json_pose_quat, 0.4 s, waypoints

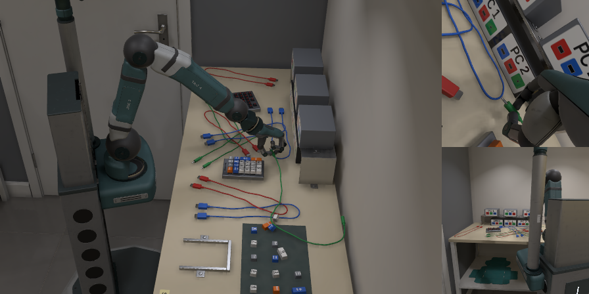R 553 -83 35, 10 -20 -97, 99 7 9, 1, tips 18 35 106, 19 55 108, 7 45 63. Base. Camera 18 -1475 1184, 19 78 -60, 97 -24 0
{"arm": {"position": [0.553, -0.083, 0.035], "rotation": [0.107, 0.682, 0.723, -0.039], "gripper": 0.001, "thumb": [0.018, 0.035, 0.106], "index": [0.019, 0.055, 0.108], "middle": [0.007, 0.045, 0.063]}, "base": [0.000, 0.000, 0.000]}

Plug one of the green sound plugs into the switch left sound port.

{"arm": {"position": [0.551, 0.004, 0.031], "rotation": [0.104, 0.633, 0.767, -0.014], "gripper": 0.000, "thumb": [0.019, 0.043, 0.103], "index": [0.021, 0.047, 0.102], "middle": [0.007, 0.044, 0.064]}}
